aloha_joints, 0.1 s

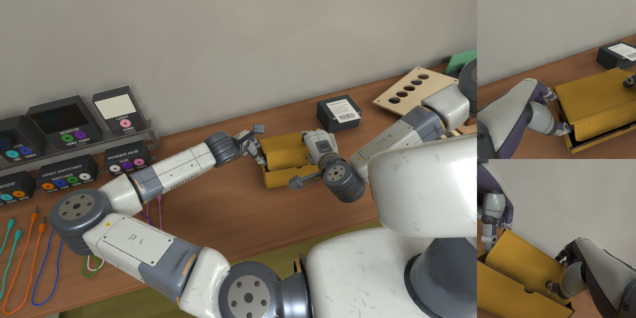R joints 106 7 -118 122 20 -92 123, 518 61 128, 61 10 -79, 78 10 62, 27, tips 14 18 124, 15 76 126, 6 43 75, -10 41 66, -21 39 60. L joints 101 67 -108 121 57 -43 87, 542 200 98, 9 -46 -88, -99 -14 -3, 37, tips 19 -13 127, 17 -84 129, 6 -45 63, -10 -43 56, -22 -42 51. Torso joints 588. Base. Camera -57 184 736, 68 10 -73, -1 -99 -14
[1.754, 1.173, -1.885, 2.113, 0.997, -0.751, 1.517, 0.38, 0.019, -0.013, 0.127, 0.017, -0.084, 0.129, 0.006, -0.045, 0.063, -0.010, -0.043, 0.056, -0.022, -0.042, 0.051, 1.851, 0.130, -2.052, 2.121, 0.347, -1.608, 2.142, 0.28, 0.014, 0.018, 0.124, 0.015, 0.076, 0.126, 0.006, 0.043, 0.075, -0.010, 0.041, 0.066, -0.021, 0.039, 0.060, 0.588, 0.000, 0.000, 0.000]

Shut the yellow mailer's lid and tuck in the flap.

[1.780, 1.172, -1.881, 2.097, 1.089, -0.777, 1.456, 0.56, 0.015, 0.003, 0.126, 0.015, -0.096, 0.127, 0.006, -0.044, 0.068, -0.010, -0.041, 0.060, -0.021, -0.040, 0.055, 1.848, 0.131, -2.046, 2.112, 0.360, -1.594, 2.135, 0.27, 0.016, 0.019, 0.124, 0.015, 0.075, 0.125, 0.006, 0.044, 0.075, -0.010, 0.041, 0.066, -0.021, 0.039, 0.060, 0.588, 0.000, 0.000, 0.000]
